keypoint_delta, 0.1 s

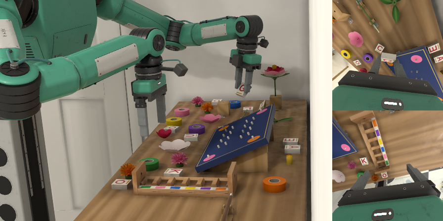R -62 380 1341, 0 100 0, -34 0 -94, 110. L 229 413 1842, -13 99 7, 51 13 -85, 37. Base. Camera 578, -2 25 97, 100 8 0

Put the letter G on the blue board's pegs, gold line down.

R500500500500500500500500500 L508500449446492504489494499 B500500500
